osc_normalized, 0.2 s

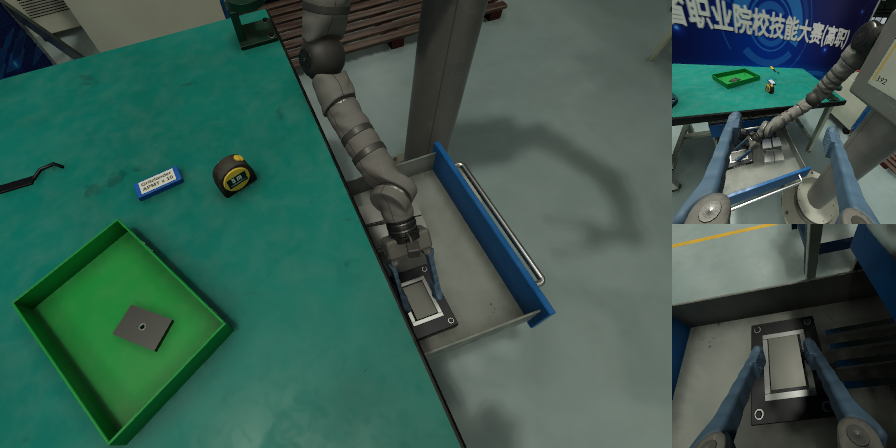R 592 -193 549, 69 14 -71, 20 -98 -1, 60. L 445 123 1096, -22 -93 -30, -97 23 0, 124. Camera 850 -355 1351, -52 0 -85, 13 99 -8

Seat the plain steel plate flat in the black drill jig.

[0.004, 0.002, -0.002, 0.000, 0.000, 0.000, 0.04, 0.000, 0.000, 0.000, 0.000, 0.000, 0.000, -1.00]
